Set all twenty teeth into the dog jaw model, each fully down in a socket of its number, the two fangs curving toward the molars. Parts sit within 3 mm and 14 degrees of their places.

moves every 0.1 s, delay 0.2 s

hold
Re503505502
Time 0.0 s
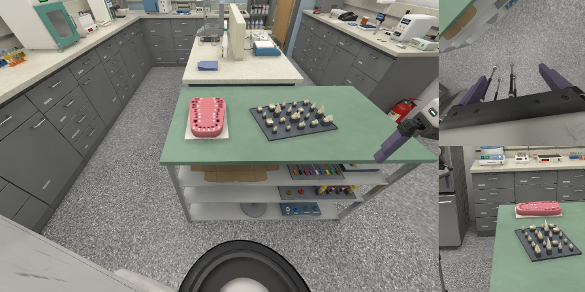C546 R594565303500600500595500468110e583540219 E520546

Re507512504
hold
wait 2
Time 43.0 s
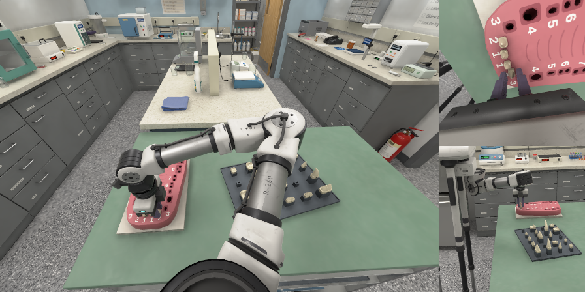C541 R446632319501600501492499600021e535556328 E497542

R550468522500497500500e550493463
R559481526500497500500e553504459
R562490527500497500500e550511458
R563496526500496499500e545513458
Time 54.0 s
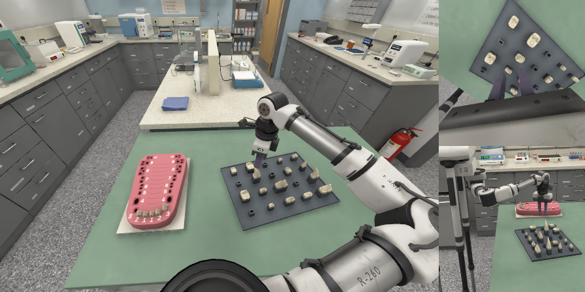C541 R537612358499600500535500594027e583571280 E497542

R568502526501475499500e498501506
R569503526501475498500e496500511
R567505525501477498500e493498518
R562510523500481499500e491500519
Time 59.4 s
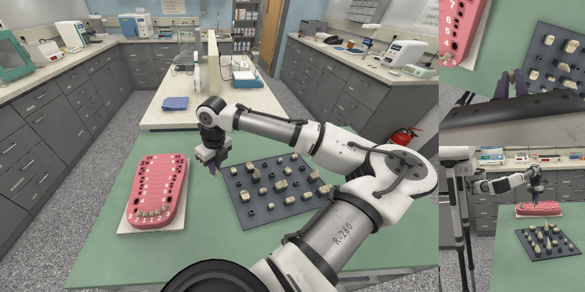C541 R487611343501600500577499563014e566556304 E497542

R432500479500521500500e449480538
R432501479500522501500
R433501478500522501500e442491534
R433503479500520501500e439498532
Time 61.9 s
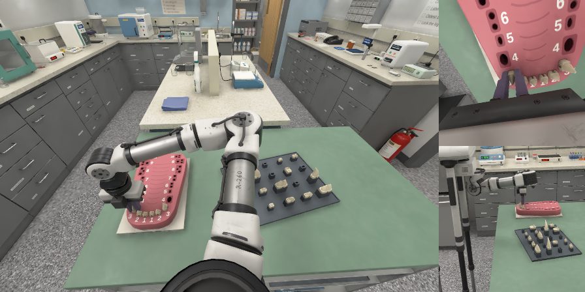C541 R425635321500600500600500509014e514563336 E497542

R500502500500500500508
hold
hold
R500500500
hold
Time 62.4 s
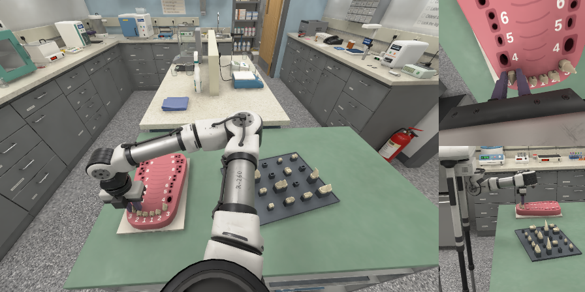C541 R425636321500600500600500509023e514563336 E497542

hold
hold
R500489500e501491498
R500478500e502486497
R501468501e505484496
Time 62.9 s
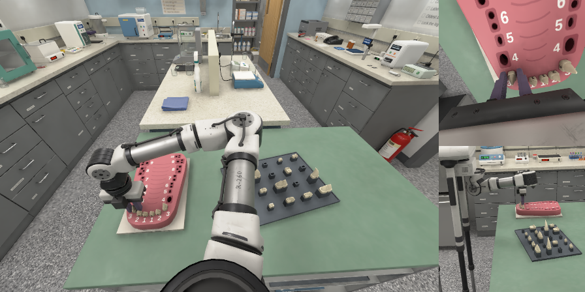C541 R425636321500600500600500509022e514563336 E497542

R506467503500500500503e509483494
R521472510500497500500
R538480517500492500500
R553488524500485500500
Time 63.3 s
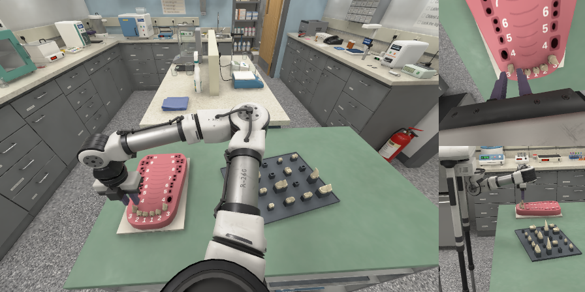C541 R427623322500600500600500509022e516556334 E497542

R561494527500479500500e560509477
R565498529500476500500e562510471
R565499529500476500500e557511468
R565501529500476499500e551513467
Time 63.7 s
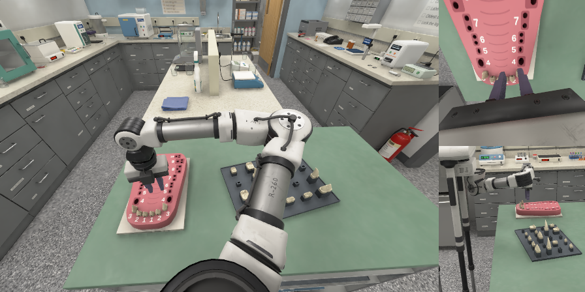C541 R452618334500600500593500536025e543558325 E497542

R565501530500475499500e545514466
R565501530500475500500e540513465
R566500530500475500500e534511466
R566500529501475499500e529511468
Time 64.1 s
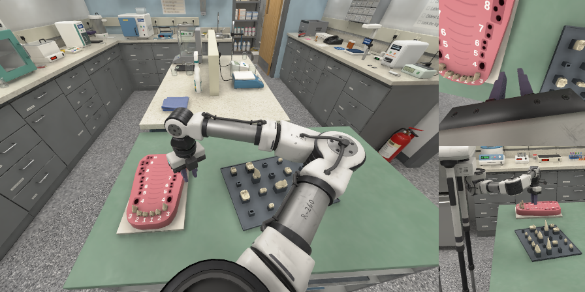C541 R475619345500600500579500562025e558562314 E497542

R565501529501475499500e524511471
R565501530500475499500e519509475
R566501530500475499500e515506478
R566501530501475500500e511507483
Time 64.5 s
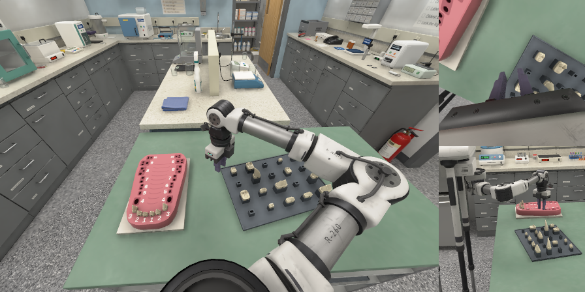C541 R502619357500600500553500585025e571568301 E497542

R565501530501475500500e508505487
R565501531500475499500e505505492
R566502531500475499500e501503499
R565503531501475499500e499504503
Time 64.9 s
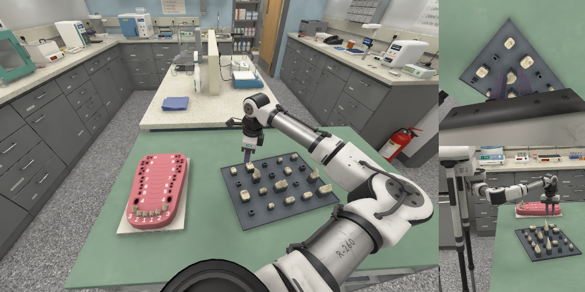C541 R528619370499600500520500598025e577570293 E497542

R565506530501476499500e497505506
R562513529501478499500e495506509
R556521527501481499500e493508512
R539528519501487499500e494512511
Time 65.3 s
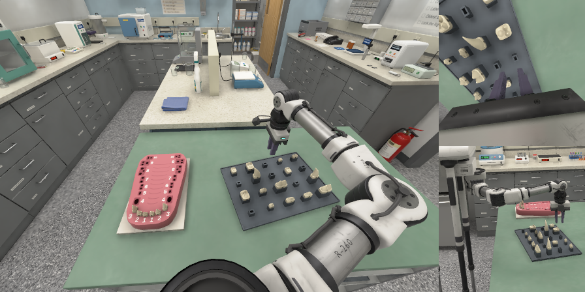C541 R555621382500600500486500599025e577573294 E497542

R521530512501493499500e496515508
R507524506e499511504
R501517503
R499508501
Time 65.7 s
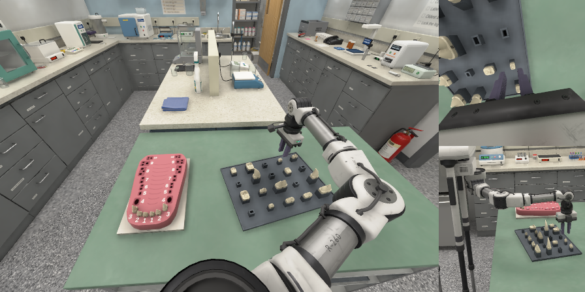C541 R569633389500600500471500596025e574578298 E497542

hold
hold
R499510500
R499519500500501500500
R499522500
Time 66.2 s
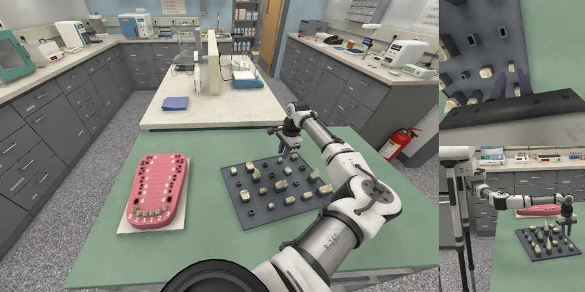C541 R569635389500600501471500596025e574579298 E497542

R500516501
R500508500
R500503500
hold
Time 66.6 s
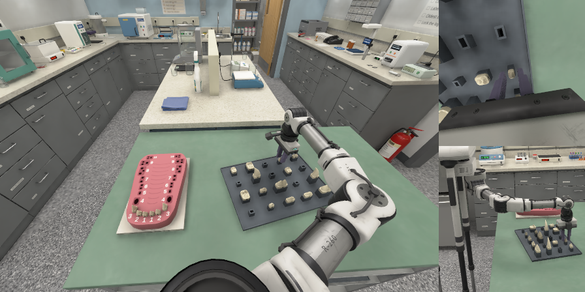C541 R569642389500600500472500596025e574583298 E497542

R500500500500500500475
hold
hold
hold
hold
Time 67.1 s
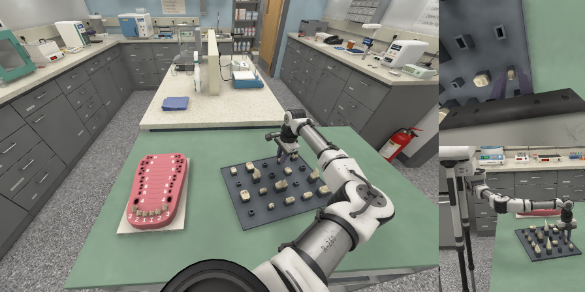C541 R569643389501600501472500596024e574583298 E497542

hold
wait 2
R500490500
R499478500
R497463499500501500500e501479501
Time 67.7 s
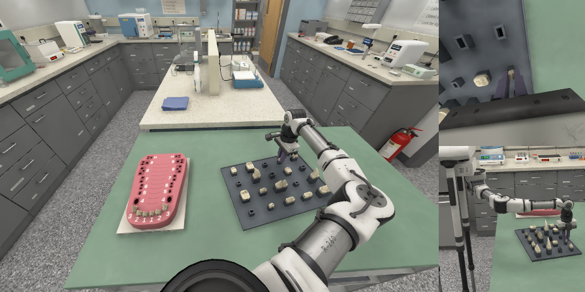C541 R569641389500600501472500596012e574583298 E497542

R492455497500503500500e501474499
R476456492500508500500e502475497
R458465486499514500500
R444476482499519500500
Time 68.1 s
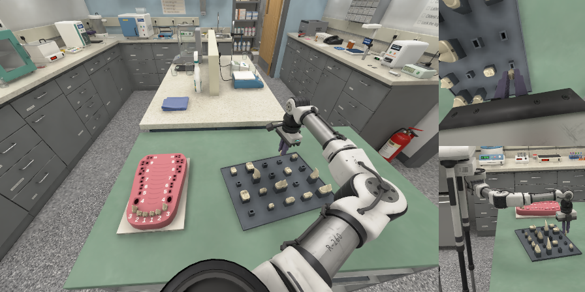C541 R567627388501600501475499597012e574576298 E497542

R438486479500522501500e502494496
R435494478500524501500e500495499
R434498478499524501500e497495504
R433500478499524501500
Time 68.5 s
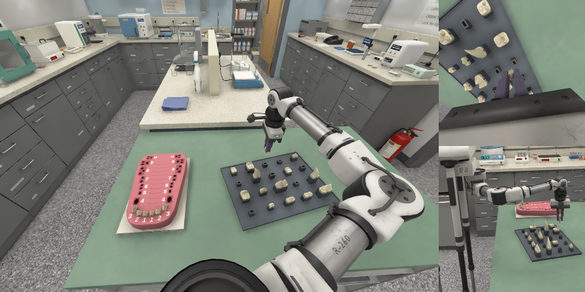C541 R541618379501600501506499600012e576570295 E497542

R433500478500524501500
R433501478500524501500e490497515
R433501478499524501500e485495521
R434500478499524501500e481492524
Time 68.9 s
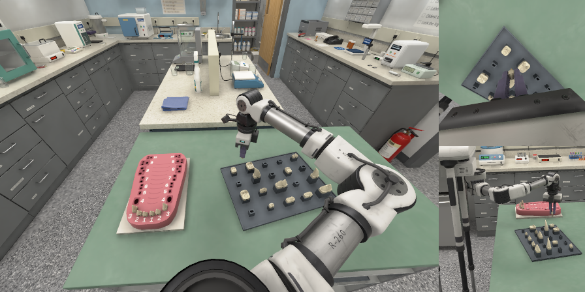C541 R518618371501600501535499594012e574570298 E497542

R434500478500524501500e478494526
R435500478500524501500e474493528
R434500479500524501500e470492530
R435501479499524500500e466491531
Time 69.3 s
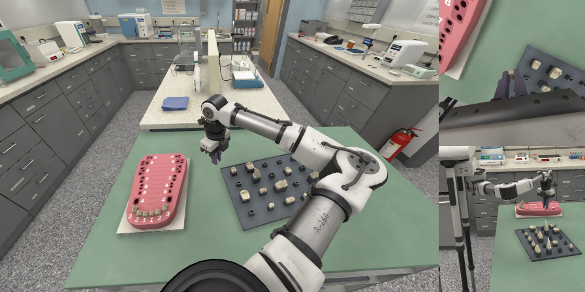C541 R491618362501600501564499577012e566567307 E497542

R435501478499524500500e462491531
R435500478500524501500e457491530
R435500478500524501500e452492529
R435501479500524500500e449491527
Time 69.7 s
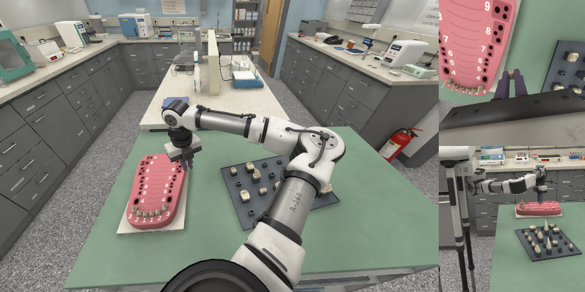C541 R464618352501600500586499552012e552563320 E497542

R435502479500523500500e445493525
R438505480500521501500e445497521
R444509482500517501500e450499516
R458513487500510501500
